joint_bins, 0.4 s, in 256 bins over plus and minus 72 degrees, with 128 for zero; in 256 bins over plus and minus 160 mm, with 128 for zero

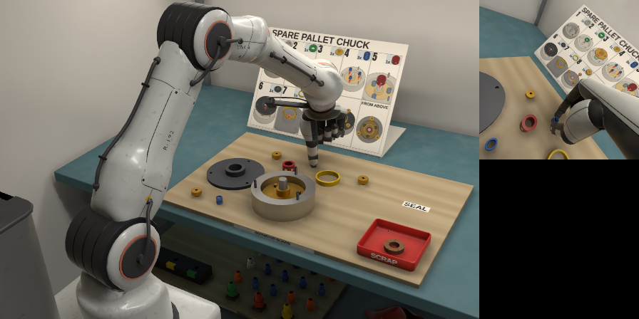R joints 8 33 92 32 33 -71, 753 -15 34, 0 0 -100, 92 38 0, 2, tips 22 50 176, 22 83 178, 8 62 96, -14 58 85, -30 58 77. Torso joints 481. Base. Camera -450 -595 776, 72 49 -49, 53 -85 -6

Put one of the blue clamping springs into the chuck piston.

128 124 127 121 133 133 0 128 128 128 128 128 128 128 128 128 128 128 128 128 128 128 128 128 128 128
